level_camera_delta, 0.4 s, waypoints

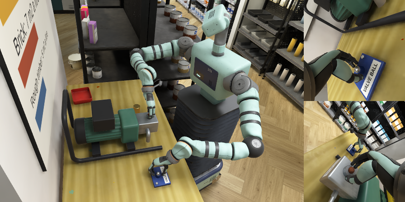R 48 798 870, -5 100 -1, 21 0 -98, 31, tips 13 17 104, 20 61 105, 5 61 105. L 100 928 602, -1 98 -21, 100 0 -6, 31, tips 12 -18 105, 20 -62 105, 5 -61 105. Base. Camera 963, 5 63 77, 100 -7 0

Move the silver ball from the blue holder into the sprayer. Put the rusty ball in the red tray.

R500500500500500500491t500505500i500496500m500496500 L500501499500500500489t500494500i500505500m500505500 B500500500
